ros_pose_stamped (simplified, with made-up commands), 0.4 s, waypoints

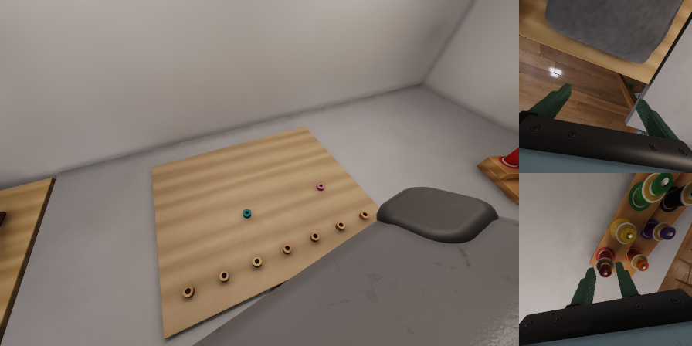R 181 -788 118, 0 0 -100, -96 -27 0, 34. L 352 507 181, 0 0 -100, 0 -100 0, 110. Base. Head -30 50. Camera 207 -38 419, 56 -32 -77, -50 -87 0
right_pose: {position: {x: 0.1810, y: -0.7877, z: 0.1183}, orientation: {x: 0.796, y: -0.606, z: 0.001, w: 0.001}}
right_gripper: {position: 0.0339}
left_pose: {position: {x: 0.3516, y: 0.5068, z: 0.1810}, orientation: {x: -1.000, y: 0.000, z: 0.000, w: 0.000}}
left_gripper: {position: 0.1100}
base: {forward: 0.0000, left: 0.0000, turn_left: 0.000}
head: {pan: -0.523, tilt: 0.874}

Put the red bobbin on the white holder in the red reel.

right_pose: {position: {x: 0.1538, y: -0.7952, z: 0.1751}, orientation: {x: 0.788, y: -0.615, z: 0.002, w: 0.000}}
left_pose: {position: {x: 0.3516, y: 0.5069, z: 0.1810}, orientation: {x: -1.000, y: 0.000, z: 0.000, w: 0.000}}
base: {forward: 0.0000, left: 0.0001, turn_left: 0.000}
